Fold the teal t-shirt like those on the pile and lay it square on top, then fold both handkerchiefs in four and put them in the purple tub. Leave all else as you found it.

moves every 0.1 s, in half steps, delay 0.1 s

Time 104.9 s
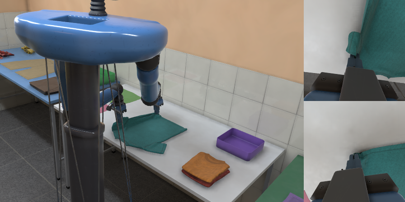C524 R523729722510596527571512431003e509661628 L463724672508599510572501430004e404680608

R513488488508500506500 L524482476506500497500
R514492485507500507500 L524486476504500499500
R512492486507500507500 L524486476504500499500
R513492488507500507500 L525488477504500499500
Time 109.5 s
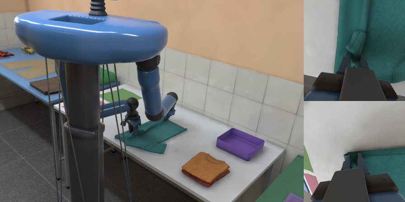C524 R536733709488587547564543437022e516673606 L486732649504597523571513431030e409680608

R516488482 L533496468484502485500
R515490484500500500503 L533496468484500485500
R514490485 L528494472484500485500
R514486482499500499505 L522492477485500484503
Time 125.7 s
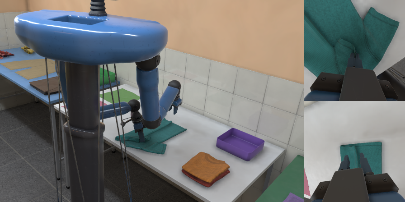C524 R547708687504591541577523441034e513677594 L502734631526596496502495400003e411680608

R499544520480508502500
R499544517479508503500
R501544513477506502500
R501546513479506500500
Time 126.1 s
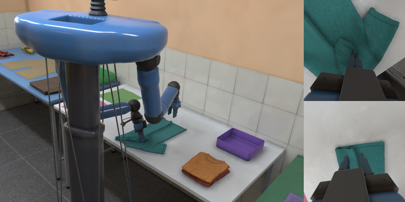C524 R547719691504597525574514434034e516674603 L502734632526597496502495400003e411680608

R499546511483504499500
R500544508485502498500
R500540506489500497500
R501532501493500498500
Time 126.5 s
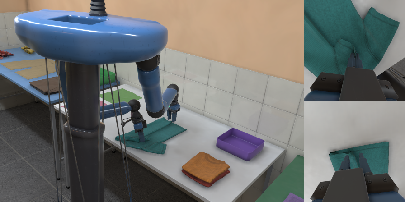C524 R547729694505599510572503430031e518670612 L502734632526597496502495400003e411680608

R500524500
R500516500
R500508500
hold
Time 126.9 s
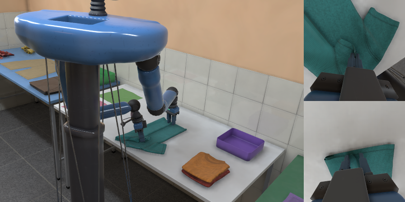C524 R547735694506600507572501430031e518668615 L502734632526596496502495400003e411680608

hold
R500500500500500500469
hold
hold
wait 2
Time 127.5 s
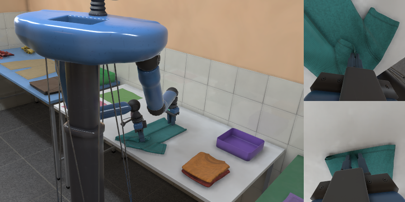C524 R547735694506600507572501430017e518668615 L502734632526596496502495400003e411680608

hold
hold
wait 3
R499496501 L497494503
R497490503 L497488506
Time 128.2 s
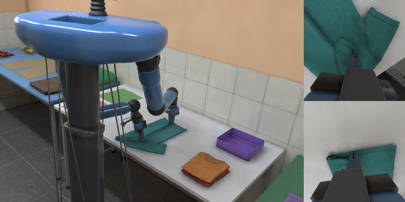C524 R547735694506600507572501430002e518668615 L502734632526596496502495400003e411680608

R493484507503500500500 L494484508501498499500
R490482509 L491480511503498500500
R487480512504500499500 L486474515504500499500
R485478516506500500500 L484470518504500499500
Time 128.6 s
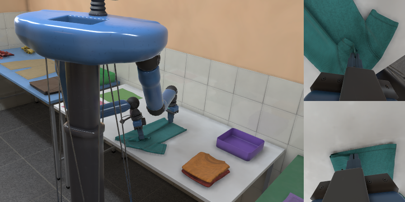C524 R546732696506599509572502430002e518668615 L500730634526596497503496400003e410680608

R482480519506500500500 L481470520504498499500
R480480523 L480472523504496499500
R478482523504500499500 L479476524504496499500
R476484524506500500500 L478476523504496499500
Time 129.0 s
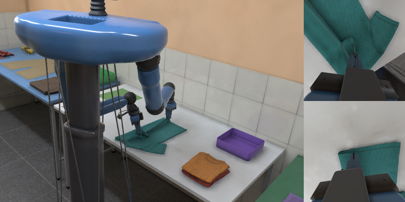C524 R542728700506599512572504430002e516668616 L496724638527596501505499400003e407680607

R477488526506500500500 L478478523504496499500
R476488527506500500500 L477480526504496499500
R475492526504500499500 L476482527506494500500
R476496527504500499500 L474486528506494500500
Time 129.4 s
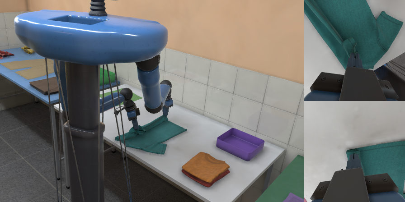C524 R536725706506599516572507431002e515667618 L491719644529596505508503400003e404680606

R476498527506500500500 L474488528
R477498526507500502500 L473490527503496500500
R480500523506500500500 L476492524504496502500
R482502519506500500500 L481494520
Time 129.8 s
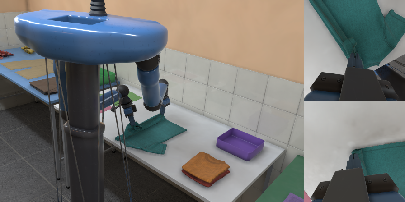C524 R531725712506598520572510431002e513665621 L485716650528596509512506401003e402680605

R488502514 L486498515501498501500
R492500510 L491498511
R495500507 L494498505
R499500501
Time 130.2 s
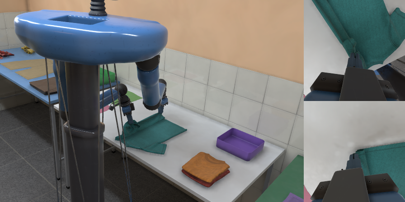C524 R528725715506597522572511431002e512664623 L482715653527596510513507401003e402680605

hold
hold
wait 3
R497500503 L494498505500498500500
R493498507503500500500 L488496511503496500500
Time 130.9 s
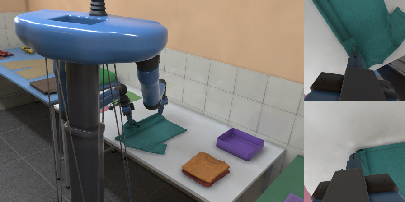C524 R528725715506597522572511431002e512664623 L482715653527596510513507401003e401680605

R490496509 L482494516503494500500
R487498512504502499500 L478494523500494500500
R486498515506502500500 L475496526500494500500
R488498514 L475496526503494500500
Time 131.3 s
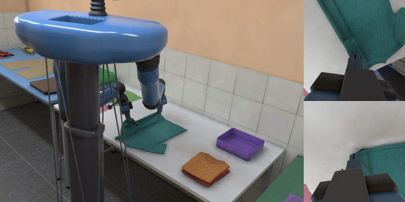C524 R526725717507597524571512431002e511664624 L478714657527596512517507402003e401680604

R488498514504500502500 L475498526503492500500
R487500512506500500500 L473500524501492501500
R488500511 L473502524501492504500
R488500511503500500500 L473504524501490504500
